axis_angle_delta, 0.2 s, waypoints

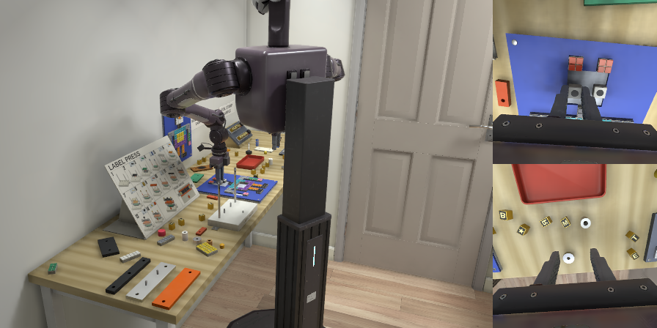R 473 -379 111, 0 0 -100, 51 -86 0, 47. L 422 -2 34, 0 0 -100, 51 -86 0, 19. Base. Camera -1095 1026 766, 74 -58 -34, -61 -79 1

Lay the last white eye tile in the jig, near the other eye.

left position: 0.0 0.1 -0.2; gripper: 1.2
base: 0.0 0.0 0.0
